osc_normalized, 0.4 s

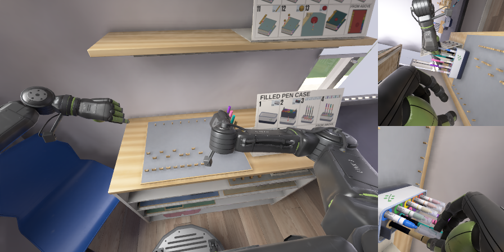R 469 -226 180, 35 -78 -52, 89 45 -9, 1, tips 19 31 126, 21 53 119, 5 42 114, -9 34 64, -20 35 59. L 515 196 224, 46 -43 -78, 38 89 -26, 5, tips 22 -31 124, 21 -64 125, 5 -37 69, -9 -34 64, -20 -36 59. Base. Camera 103 -9 585, 69 -9 -72, -13 -99 0

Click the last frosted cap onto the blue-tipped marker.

[0.001, -0.002, -0.056, 0.000, 0.000, 0.000, 0.99, 0.000, 0.000, 0.000, 0.000, 0.000, 0.000, 0.000, 0.000, 0.000, 0.000, 0.000, 0.000, 0.000, 0.000, 0.000, 0.000, 0.000, 0.000, 0.000, 0.000, 0.000, 0.91, 0.000, 0.000, 0.000, 0.000, 0.000, 0.000, 0.000, 0.000, 0.000, 0.000, 0.000, 0.000, 0.000, 0.000, 0.000, 0.000, 0.000, 0.000]
